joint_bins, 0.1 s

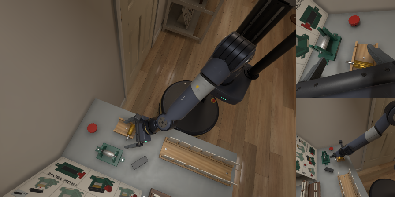R joints 13 56 76 -79 26 -74, 674 -234 94, 50 -55 -67, -77 -64 -5, 110. Torso joints 509. Camera 782 -117 859, -38 -17 -91, -57 82 9

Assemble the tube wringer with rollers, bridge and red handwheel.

123 130 125 135 144 133 255 128
